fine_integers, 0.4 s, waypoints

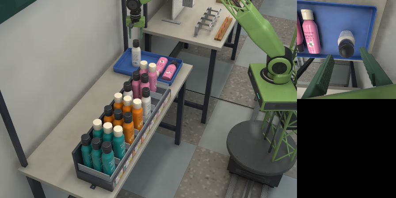R 892 -244 216, 1 0 -100, 100 -7 1, 58. Base. Camera 822 1620 1374, 0 -74 -67, -100 0 0
89165,-24415,21629,22977,21364,126,5807,0,0,0

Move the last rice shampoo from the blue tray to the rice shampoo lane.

89179,-24424,17309,23073,21267,121,5807,8,16,1
